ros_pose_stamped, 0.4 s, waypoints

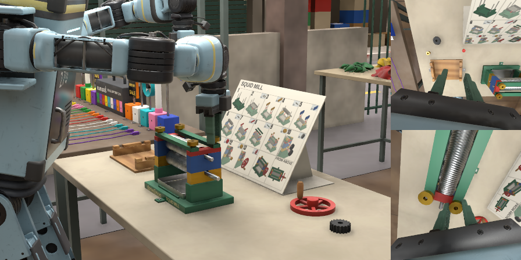R 480 -66 182, 0 -1 -100, 47 88 -1, 27. L 400 361 319, 0 0 -100, 26 -96 0, 38. Base. Camera 421 -1522 544, 1 97 -23, 100 -1 -2
right_pose: {position: {x: 0.4795, y: -0.0662, z: 0.1815}, orientation: {x: 0.245, y: 0.970, z: -0.005, w: 0.003}}
right_gripper: {position: 0.0269}
left_pose: {position: {x: 0.4004, y: 0.3609, z: 0.3186}, orientation: {x: 0.991, y: 0.133, z: -0.002, w: 0.002}}
left_gripper: {position: 0.0379}
base: {forward: 0.0000, left: 0.0000, turn_left: 0.000}

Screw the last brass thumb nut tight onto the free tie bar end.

right_pose: {position: {x: 0.4795, y: -0.0663, z: 0.1815}, orientation: {x: 0.624, y: 0.781, z: 0.000, w: 0.005}}
right_gripper: {position: 0.0000}
left_pose: {position: {x: 0.4000, y: 0.3608, z: 0.3189}, orientation: {x: 0.991, y: 0.133, z: -0.002, w: 0.002}}
